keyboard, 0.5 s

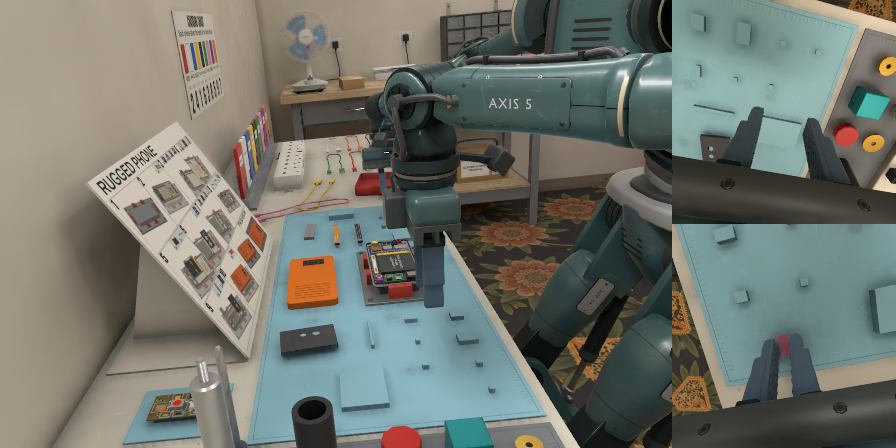R 89 385 1151, 1 97 -25, -100 0 -3, 13. L 78 284 535, 0 100 0, 3 0 -100, 40. Base. Camera 408, -3 35 94, 100 9 0

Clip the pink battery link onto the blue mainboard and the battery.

R> r11 s1 x5
